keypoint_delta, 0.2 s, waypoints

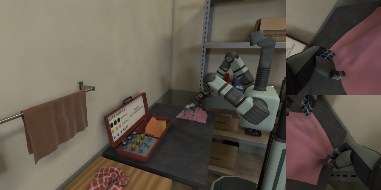R 488 558 1406, -1 100 0, -91 -1 42, 0, tips 13 28 104, 17 41 105, 4 40 105, -11 38 102. L 372 581 1267, 5 100 -3, 90 -5 -43, 58, tips 13 -4 104, 18 -74 105, 3 -75 105, -11 -75 102. Base. Camera 616, -1 30 95, 100 2 0

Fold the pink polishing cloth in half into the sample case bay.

R500500500504500498496500502t502522491i499487493m501493496r500501500 L517501492494502503494497504t500500500i500500500m500500500r500500500 B500500500
